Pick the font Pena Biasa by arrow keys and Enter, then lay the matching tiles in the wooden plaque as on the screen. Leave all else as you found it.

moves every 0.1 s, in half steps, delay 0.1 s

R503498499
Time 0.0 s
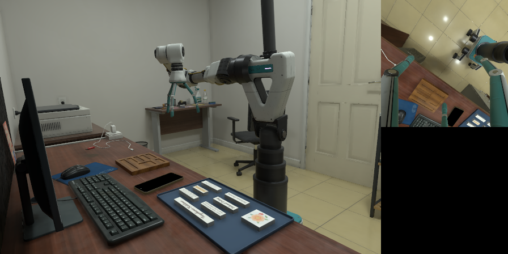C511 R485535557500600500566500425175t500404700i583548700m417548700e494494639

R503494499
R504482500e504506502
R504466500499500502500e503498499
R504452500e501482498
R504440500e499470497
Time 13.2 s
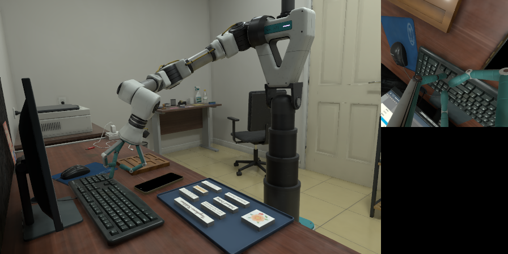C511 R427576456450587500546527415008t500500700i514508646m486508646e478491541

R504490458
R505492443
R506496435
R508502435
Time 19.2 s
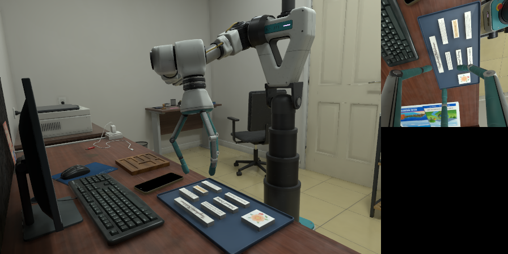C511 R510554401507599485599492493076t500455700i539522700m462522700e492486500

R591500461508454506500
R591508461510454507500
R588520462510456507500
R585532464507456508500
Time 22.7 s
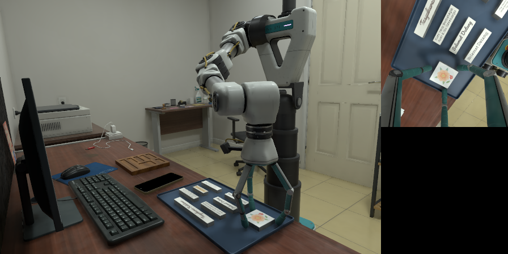C511 R538582390500600500583500556074t500457700i538521700m462522700e521490476

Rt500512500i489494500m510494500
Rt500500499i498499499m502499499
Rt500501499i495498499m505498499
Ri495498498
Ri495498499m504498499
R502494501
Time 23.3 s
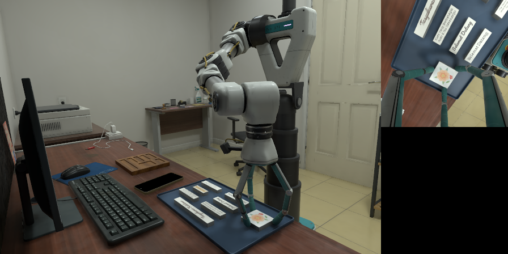C511 R538582390500600500583500556064t500463699i534519699m466519700e521490476

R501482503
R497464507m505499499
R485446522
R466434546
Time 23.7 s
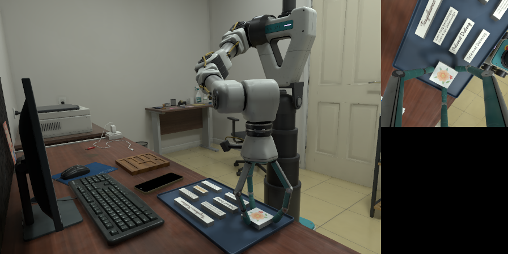C511 R537579391500600500583500556063t500463699i534519699m466519699e517489478

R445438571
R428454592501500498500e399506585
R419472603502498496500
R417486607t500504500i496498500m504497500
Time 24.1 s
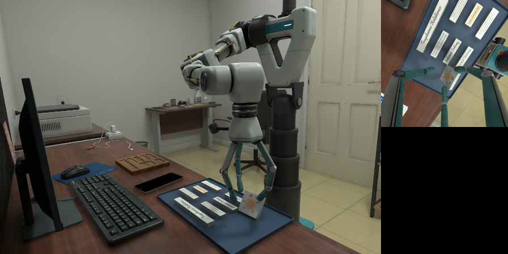C511 R528569403500600499583500556057t500464699i530517699m470518698e500489491

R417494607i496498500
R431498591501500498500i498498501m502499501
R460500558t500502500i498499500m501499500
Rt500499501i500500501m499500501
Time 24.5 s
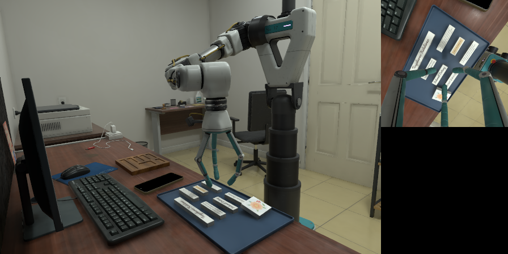C511 R515569419501600499583499556049t500468699i526515699m473516699e490489505

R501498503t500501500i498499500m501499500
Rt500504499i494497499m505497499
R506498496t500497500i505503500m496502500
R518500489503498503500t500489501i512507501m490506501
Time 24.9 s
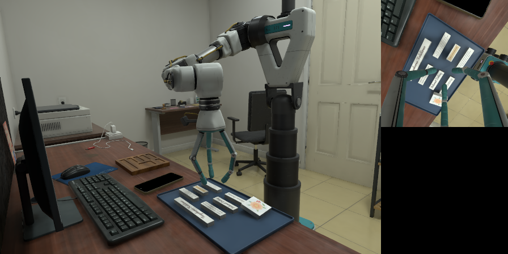C511 R513569422502600499583499556043t500471699i523513699m476514698e488489508

R535500477506496505500t500485501i515509501m486508501
R562500456511492510500i509505500
R582502441514490513500
R599502429517486515500
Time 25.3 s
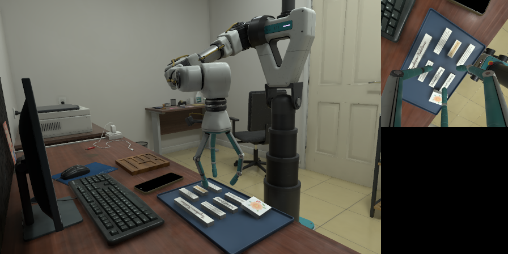C511 R519569417499600503581499559076t500455700i538522700m462522700e496488497

R603502426517486517500
R596502430515488516500
R584508442511490514500
R558516461508492510500
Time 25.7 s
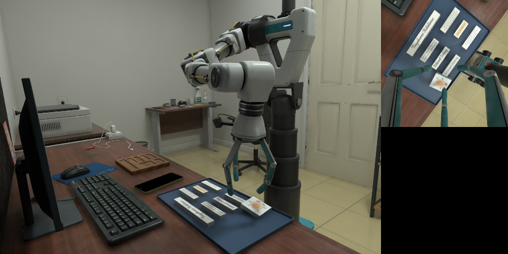C511 R535570405490599513576499565077t500455700i539522700m461522700e515485477

R537524477506494507500
R518526491
R507520499
R501512503
